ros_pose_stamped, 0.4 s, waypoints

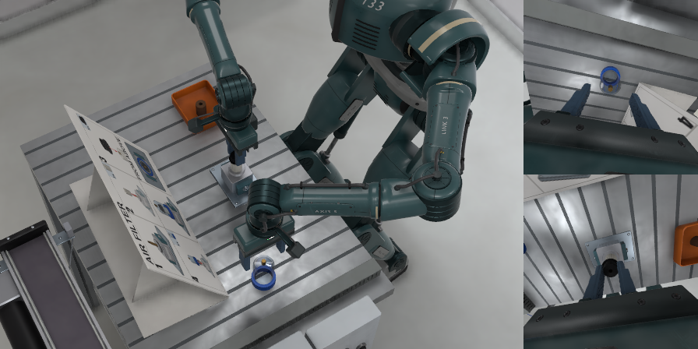R 438 60 107, 1 0 -100, -1 -100 0, 24. L 512 302 107, 1 -1 -100, 100 0 1, 70. Base. Camera 922 992 1575, -28 -48 -83, -87 50 0
right_pose: {position: {x: 0.4385, y: 0.0597, z: 0.1070}, orientation: {x: -1.000, y: 0.003, z: -0.003, w: 0.002}}
right_gripper: {position: 0.0239}
left_pose: {position: {x: 0.5122, y: 0.3025, z: 0.1075}, orientation: {x: 0.706, y: 0.708, z: -0.001, w: 0.007}}
left_gripper: {position: 0.0701}
base: {forward: 0.0000, left: 0.0000, turn_left: 0.000}

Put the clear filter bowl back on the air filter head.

right_pose: {position: {x: 0.4385, y: 0.0598, z: 0.1070}, orientation: {x: -0.878, y: 0.479, z: 0.000, w: 0.004}}
right_gripper: {position: 0.0116}
left_pose: {position: {x: 0.5125, y: 0.3026, z: 0.1073}, orientation: {x: 0.706, y: 0.708, z: -0.001, w: 0.007}}
base: {forward: -0.0002, left: -0.0001, turn_left: 0.000}
